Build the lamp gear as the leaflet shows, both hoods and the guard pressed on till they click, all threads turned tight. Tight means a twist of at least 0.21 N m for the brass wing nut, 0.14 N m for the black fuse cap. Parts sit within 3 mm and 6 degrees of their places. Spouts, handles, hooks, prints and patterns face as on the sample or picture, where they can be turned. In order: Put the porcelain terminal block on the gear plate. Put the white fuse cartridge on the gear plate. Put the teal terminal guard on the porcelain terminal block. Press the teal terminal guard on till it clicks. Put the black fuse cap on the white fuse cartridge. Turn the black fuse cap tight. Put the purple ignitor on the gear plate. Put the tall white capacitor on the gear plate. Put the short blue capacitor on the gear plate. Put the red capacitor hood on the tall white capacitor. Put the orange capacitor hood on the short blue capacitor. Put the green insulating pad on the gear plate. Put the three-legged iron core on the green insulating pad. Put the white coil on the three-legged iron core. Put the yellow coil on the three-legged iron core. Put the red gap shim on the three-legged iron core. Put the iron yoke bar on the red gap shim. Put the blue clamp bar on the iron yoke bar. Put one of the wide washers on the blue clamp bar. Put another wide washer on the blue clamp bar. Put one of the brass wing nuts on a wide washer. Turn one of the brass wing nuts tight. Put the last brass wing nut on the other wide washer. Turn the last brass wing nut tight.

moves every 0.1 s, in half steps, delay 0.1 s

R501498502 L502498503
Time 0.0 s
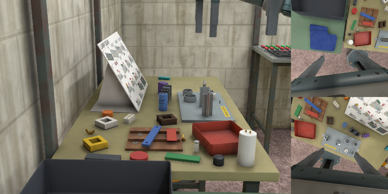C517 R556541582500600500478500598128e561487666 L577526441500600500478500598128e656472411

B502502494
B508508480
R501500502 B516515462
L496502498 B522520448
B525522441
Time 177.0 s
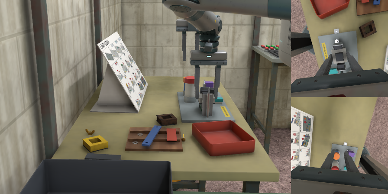C517 R549575632500600500600500497040e597506702 L557598566500600500400500504058e526500493

L502512496
L502512496
L502512496
L501514497
L501514497
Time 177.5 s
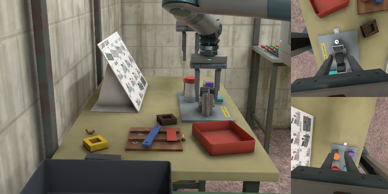C517 R550575632500600500600500497040e597506702 L557602566500600500400500504058e526503493

L502512496
L502514496
hold
L501498497
hold
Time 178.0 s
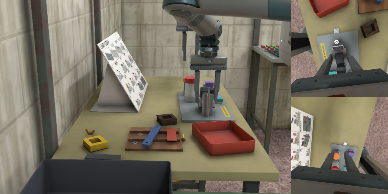C517 R550575632500600500600500497040e597506702 L557602566500600500400500504058e526504493

hold
hold
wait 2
L502496496
L504494495500502500500
hold
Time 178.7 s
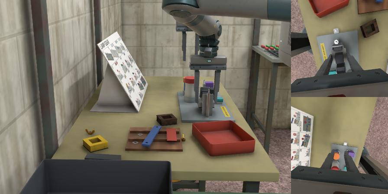C517 R549575632500600500600500497040e597506702 L557602566500600500400500504058e526503493

L504496495
L502500496
L502504496
L502506496
L502510496
L502512496
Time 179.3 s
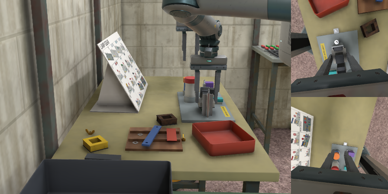C517 R550575632500600500600500497040e597506702 L557602566500600501400500505058e526504493

L501498497
hold
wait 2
L502498496
hold
hold
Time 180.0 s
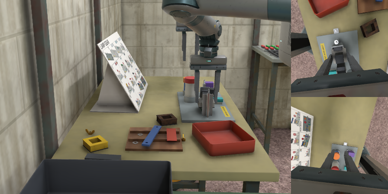C517 R550575632500600500600500497040e597506702 L557602566500600501400500505058e526504493

L504496495
L503494493502500499500
hold
L503496493
L503500493
L503504493
L503508493
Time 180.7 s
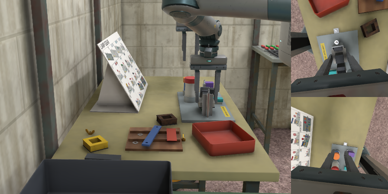C517 R550575632500600500600500497040e597506702 L557602566500600502400500505058e525504492

L503512493
L503514493
L501498497500500500500
L502498496
hold
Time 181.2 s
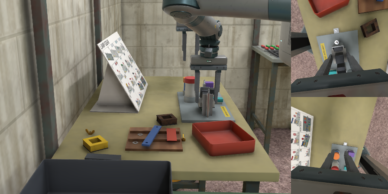C517 R550575632500600500600500497040e597506702 L557602566500600502400500505058e525504492

hold
hold
hold
L503496498
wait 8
L503498498500500500510
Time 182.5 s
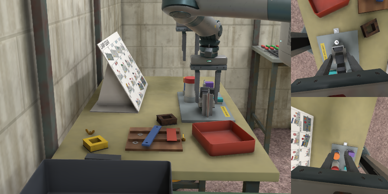C517 R549575632500600500600500497040e597506702 L557602566500600502400500505058e525504492

hold
hold
hold
L501494497
L500480496
L496460493
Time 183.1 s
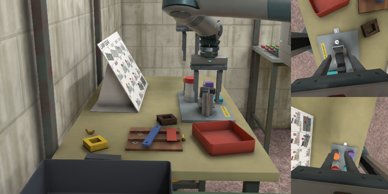C517 R549575632500600500600500497040e597506702 L557602566500600502400500505068e525504492

L486438488500498500500
L466426478500492500500
L438428463499486498500
L415440448499480498505
L399464433499478498500
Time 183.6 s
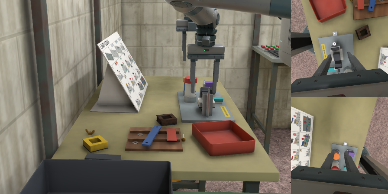C517 R550575632500600500600500497040e597506702 L552590563500600501400500501068e526496486

L393484422500478500500e509488406
L389500417498480501500e509504406
L391506416498480501500e511508417
L392510413498482501500e512516418
L392510413498482501500e513516425
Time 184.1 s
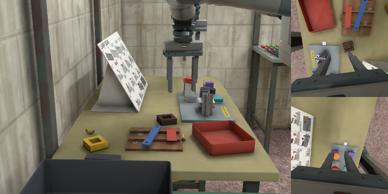C517 R549575632500600500600500497040e597506702 L530587548501600501401501486073e528494466

L393512411498482501500e514516433
L394514412498482501500
L394514412498482501500
L392512413501482502500
L392512413499482503500
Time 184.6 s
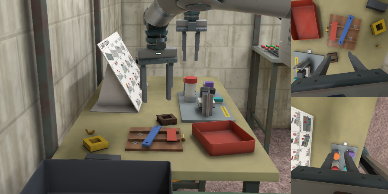C517 R550575632500600500600500497040e597506702 L505590528501600500404501472073e531499449

L393514411499482503500
L394516412498482501500
L394518412498480501500
L393518415498482501500
L396520416499482503500e493526511
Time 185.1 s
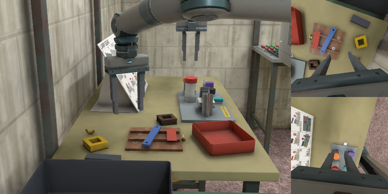C517 R550575632500600500600500497040e597506702 L482593510501600500409501459073e532504445

L400522420499484503500
L414528430499486503500
L437538449499490503500
L459544466499492503500
L481540484
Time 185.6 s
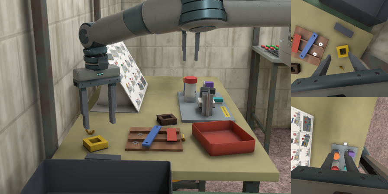C517 R549575632500600500600500497040e597506702 L463600495501600500414501450073e531511448

L493528492
hold
L502506499
hold
hold
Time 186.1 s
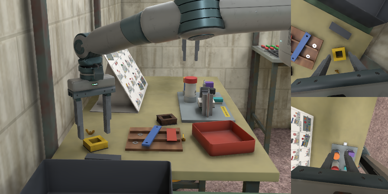C517 R550575632500600500600500497040e597506702 L461604494500600500414500448073e530513449

hold
L503510501
L503522501
L503534501
L503538501
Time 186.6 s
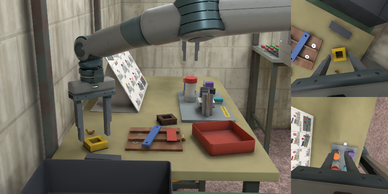C517 R550575632500600500600500497040e597506702 L461607494500600500414500448073e530514450

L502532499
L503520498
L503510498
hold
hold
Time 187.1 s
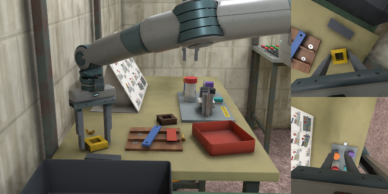C517 R549575632500600500600500497040e597506702 L461613494500600500414500448073e530518451

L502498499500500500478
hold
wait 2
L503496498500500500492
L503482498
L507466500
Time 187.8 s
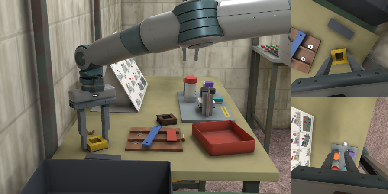C517 R549575632500600500600500497040e597506702 L462612494501600500414500448058e530518451

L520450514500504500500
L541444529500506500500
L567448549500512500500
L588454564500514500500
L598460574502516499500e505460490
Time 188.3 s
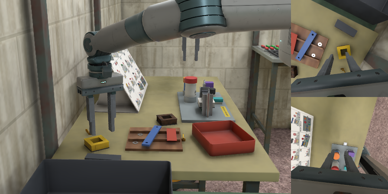C517 R550575632500600500600500497040e597506703 L470602502500600499412499453049e531510447

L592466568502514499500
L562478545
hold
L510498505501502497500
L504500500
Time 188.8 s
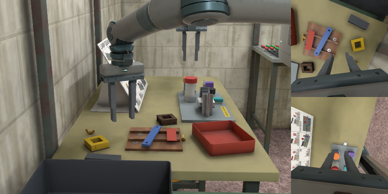C517 R550575632500600500600500497040e597506702 L482598511500600500409499459049e532505446

hold
hold
L491498489500498500523
L477498477500496500500
L455500460500494500500
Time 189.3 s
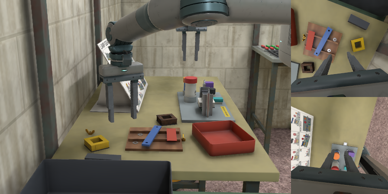C517 R550575632500600500600500497040e597506702 L481598510500600500409500459073e532505446

L439502446501490502500
L427506437501488502500
L425508433501488502500
L435516443501490502500
L453524456499492503500
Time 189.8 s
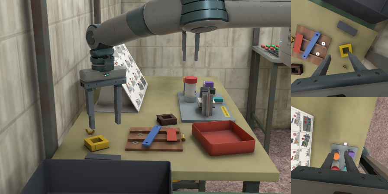C517 R549575632500600500600500497040e597506702 L466600498501600501412501452072e531510447

L473528474499494503500
L489524486
L499516494
hold
L502500499500500500500
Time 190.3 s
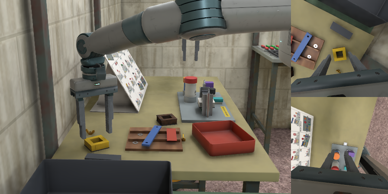C517 R550575632500600500600500497040e597506702 L463605494500600500414500449072e531513448

hold
hold
hold
L502510499
L501522502500498500500
L501534502
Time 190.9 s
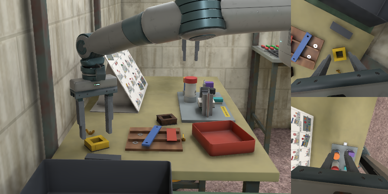C517 R550575632500600500600500497040e597506702 L463605495500600500414500449072e531514448

L501538502
L502532499
L503522498
hold
hold
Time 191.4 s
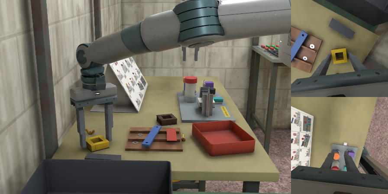C517 R549575632500600500600500497040e597506702 L462612495500600500414500449072e530518450

hold
L501500497500500500478
hold
L502498499
hold
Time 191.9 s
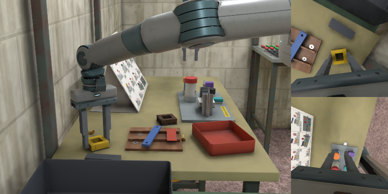C517 R549575632500600500600500497040e597506702 L462613495500600500414500449058e530518450

L502498499500500500492
hold
L503496498
L504482500
L508466502
L522450513500504500500
L540442527500508500500
L565440545500512500500e505454485
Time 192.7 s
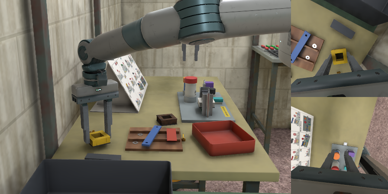C517 R549575632500600500600500497040e597506702 L465606497500600500413500450058e531514448

L585446561500514500500e507454484
L599450571500516500500e505458490
L606454576502518499500e502462499
L607458578502518499500e500464507
L608458579502518499500
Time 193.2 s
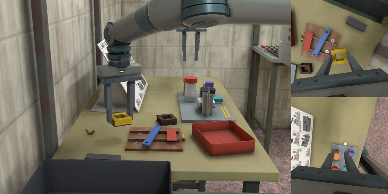C517 R550575632500600500600500497040e597506702 L484597511499600500408499461058e532504445

L608462579501518497500
L610462581501518497500
L610464581501518497500
L608464582500516500500
L608466582500516500500e488472554
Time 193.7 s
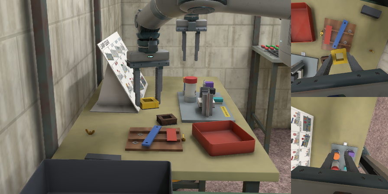C517 R549575632500600500600500497040e597506702 L504590527500600500404500472058e531499449

L608468582500516500500e487472564
L608468582502516499500e488474573
L608472582501516497500e488478573
L606474583501516497500e488482582
L605476586502516499500e490482592
